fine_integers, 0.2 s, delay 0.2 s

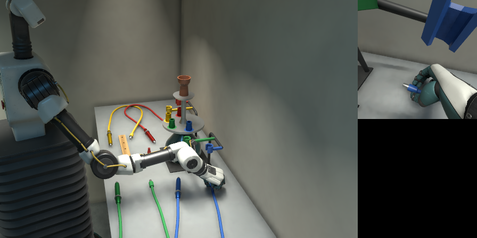R 601 -419 18, 19 30 -93, 86 -51 1, 17, tips 15 27 125, 24 60 125, 7 59 126, -10 41 66, -21 39 59. Base. Camera -134 -1400 922, 45 78 -44, 87 -50 1
60075,-41932,1803,-25465,-14527,-4740,1672,1465,2745,12458,2350,5975,12528,703,5859,12569,-970,4072,6558,-2094,3913,5916,0,0,0

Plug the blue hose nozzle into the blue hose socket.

59545,-41993,1561,-25244,-14668,-4615,19,1603,4486,12031,2250,5361,12329,596,5314,12276,-970,4072,6258,-2094,3913,5616,-8,6,-1
